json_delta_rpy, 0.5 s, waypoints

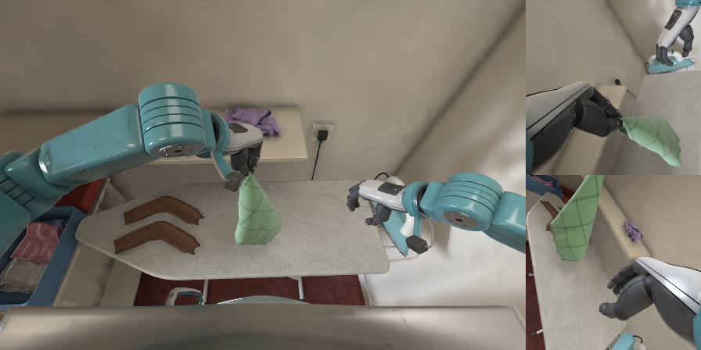R 334 -236 1192, 0 0 -100, 82 58 0, 31, tips 15 24 125, 21 70 126, 4 70 126. L 369 31 1319, 0 0 -100, -82 57 0, 0, tips 15 -41 124, 21 -48 125, 4 -45 124. Base. Head 0 54. Camera 84 0 1698, 58 0 -81, 0 -100 0

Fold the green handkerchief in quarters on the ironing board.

{"right": {"position": {"x": 0.1, "y": 0.4, "z": 0.2}, "grip": 0.33, "thumb": {"thumb_x": 0.2, "thumb_y": -0.5, "thumb_z": 0.0}, "index": {"index_x": 0.0, "index_y": -0.4, "index_z": -0.3}, "middle": {"middle_x": 0.0, "middle_y": 0.8, "middle_z": 0.1}}, "left": {"position": {"x": -0.1, "y": 0.4, "z": 0.1}, "rotation": {"roll": 0.1, "pitch": 0.0, "yaw": -0.1}, "thumb": {"thumb_x": 4.8, "thumb_y": -29.7, "thumb_z": -15.3}, "index": {"index_x": -3.2, "index_y": 21.0, "index_z": -11.4}, "middle": {"middle_x": 0.6, "middle_y": 8.1, "middle_z": -5.6}}, "base": {"forward": -0.3, "left": 1.1, "turn_left": 0.0}, "head": {"pan": -0.2, "tilt": 0.0}}
